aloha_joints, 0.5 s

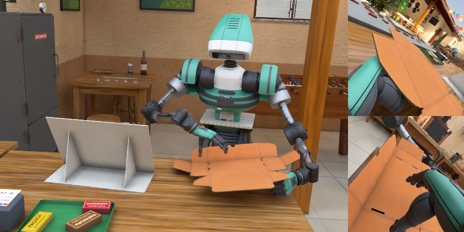R joints 53 33 -49 97 96 -70 -55, 452 6 868, -4 28 -96, -14 95 29, 96, tips 15 -12 123, 21 105 125, 4 106 125, -13 107 121, -28 105 102. L joints 39 30 -11 54 115 -58 -16, 636 240 839, 5 -96 -26, -100 -3 -9, 0, tips 17 -39 106, 19 -51 107, 6 -43 68, -10 -41 61, -22 -40 55. Torso joints 220. Base. Camera 2045 276 1461, -93 -27 -26, -29 96 4
[0.675, 0.521, -0.193, 0.942, 2.009, -1.017, -0.272, 0.00, 0.017, -0.039, 0.106, 0.019, -0.051, 0.107, 0.006, -0.043, 0.068, -0.010, -0.041, 0.061, -0.022, -0.040, 0.055, 0.920, 0.573, -0.852, 1.699, 1.672, -1.226, -0.957, 1.00, 0.015, -0.012, 0.123, 0.021, 0.105, 0.125, 0.004, 0.106, 0.125, -0.013, 0.107, 0.121, -0.028, 0.105, 0.102, 0.220, 0.000, 0.000, 0.000]

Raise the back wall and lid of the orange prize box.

[0.675, 0.522, -0.194, 0.943, 2.008, -1.016, -0.271, 0.00, 0.017, -0.041, 0.105, 0.019, -0.049, 0.106, 0.006, -0.043, 0.069, -0.010, -0.041, 0.061, -0.021, -0.040, 0.055, 0.920, 0.573, -0.852, 1.699, 1.671, -1.225, -0.955, 1.00, 0.015, -0.011, 0.123, 0.022, 0.106, 0.124, 0.004, 0.106, 0.126, -0.012, 0.106, 0.122, -0.028, 0.105, 0.102, 0.220, 0.000, 0.000, 0.000]
